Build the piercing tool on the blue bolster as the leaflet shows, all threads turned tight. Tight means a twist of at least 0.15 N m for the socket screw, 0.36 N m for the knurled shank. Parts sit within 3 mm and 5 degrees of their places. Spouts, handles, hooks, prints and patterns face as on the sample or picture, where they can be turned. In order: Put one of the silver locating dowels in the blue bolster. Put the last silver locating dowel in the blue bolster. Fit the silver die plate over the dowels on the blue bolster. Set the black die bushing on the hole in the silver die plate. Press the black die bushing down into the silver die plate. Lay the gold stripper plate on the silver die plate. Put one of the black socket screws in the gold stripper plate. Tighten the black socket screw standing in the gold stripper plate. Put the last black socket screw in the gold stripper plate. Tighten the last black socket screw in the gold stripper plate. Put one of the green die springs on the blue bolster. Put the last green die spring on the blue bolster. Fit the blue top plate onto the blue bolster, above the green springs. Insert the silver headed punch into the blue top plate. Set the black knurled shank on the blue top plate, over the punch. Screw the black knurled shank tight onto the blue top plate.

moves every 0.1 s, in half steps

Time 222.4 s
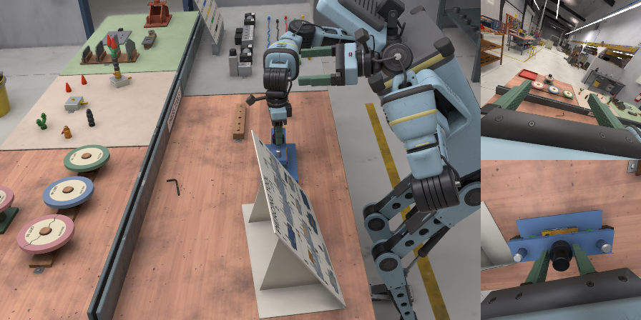C533 R514727627500600501485499599045e540666699 L524627542402507516515484598110e597687496

R500500500500392498500
R500500500500392500500
R500500500500392500500
R500500500500392498500
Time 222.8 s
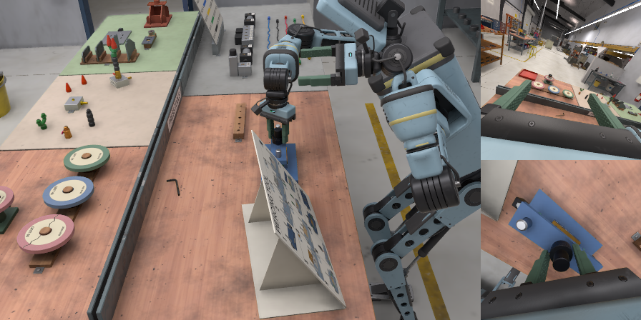C533 R514727627500600501418500557045e539669699 L524627542402507516515484598110e597687496

R498500500500390498500
R500502500498390500500e499504502
R500500500498392500500
R500498500500392500500
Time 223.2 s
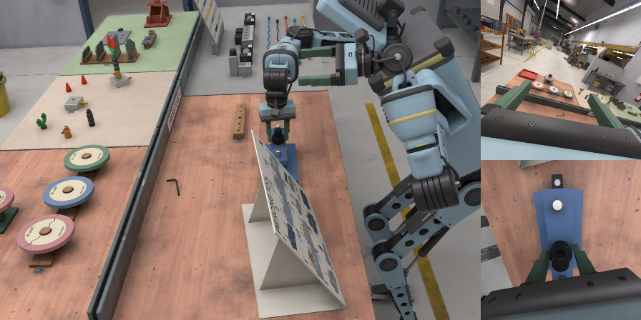C533 R514727627500600500402500478045e539671700 L524627542402507516515484598110e597687496

R500500500500392500500
R500500500500392500500
R500500500500392500500
R500500500500392500500
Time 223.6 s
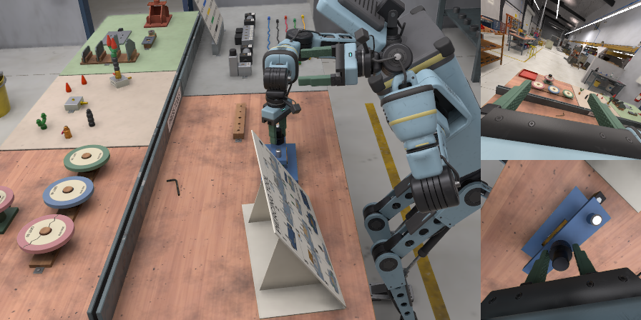C533 R514727627500600501449501414045e539673700 L524627542402507516515484598110e597687496

R500500500500392500500
R500500500500390498500
R500500500500390500500
R500502500500400500481
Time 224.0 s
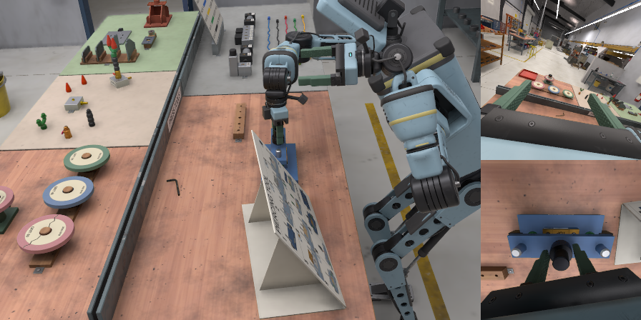C533 R514727627500600500528500404045e538675700 L524627542402507516515484598110e597687496

R500500500500436500500
R500500500500480500500
R500500500500536500500e500492498
R500500500500580500500 Le502500500
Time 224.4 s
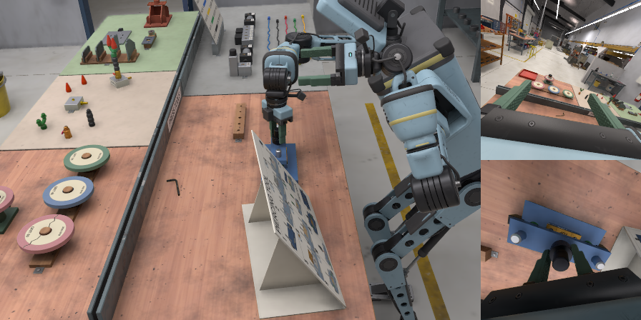C533 R514727627501600500543500410040e538675700 L523627542402508516515484598110e598687496

R500500500500600500500
R500500500502602500500
R500500500502602500500
R500500500502602500500
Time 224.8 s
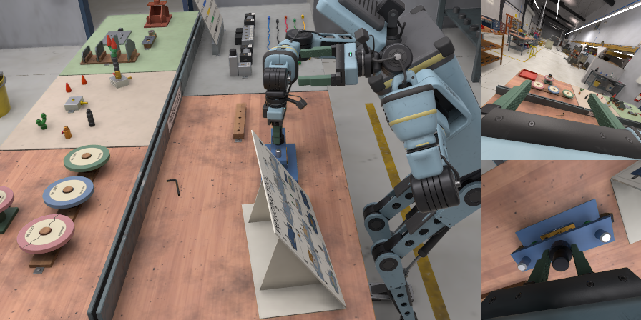C533 R514727627501600500470500405040e538673700 L524627542402507516515484598110e597687496

R500500500502602500500
R500500498502604500500
R500500498502604500500
R500500498502602500500
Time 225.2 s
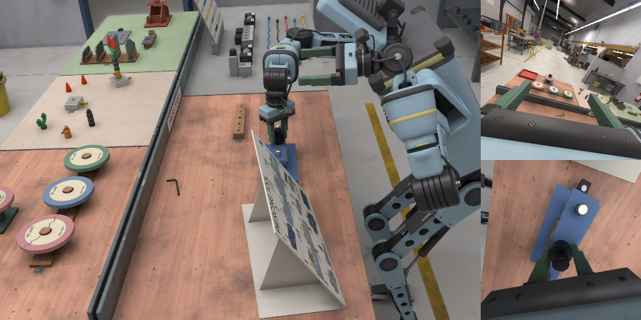C533 R514727627500600500412500453040e539672700 L524627542402507516515484598110e597687496

R500500498502602500500
R500500498502602500500
R500500498502604500500
R500500498500604500500e503484497
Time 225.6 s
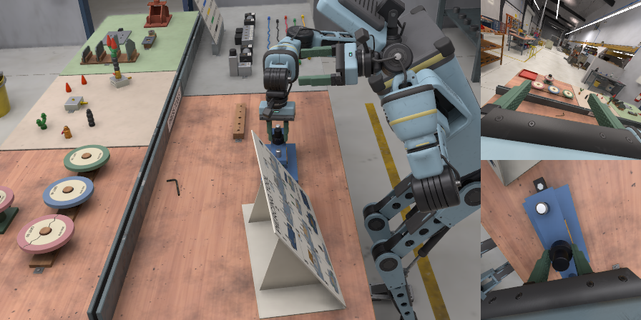C533 R514727627500600501404500528040e539670699 L524627542402507516515484598110e597687496

R500500498500602500500
R500500498500602500500
R500500498500602500500
R500500498500602500500
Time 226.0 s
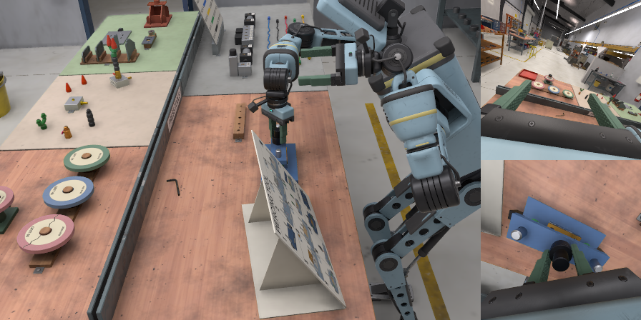C533 R514727627500600501450500587040e539667699 L524627542402507516515484598110e597687496

R500500498500604500500
R500500498500604500500
R500500498500602500500
R500500500500602500500e505478497
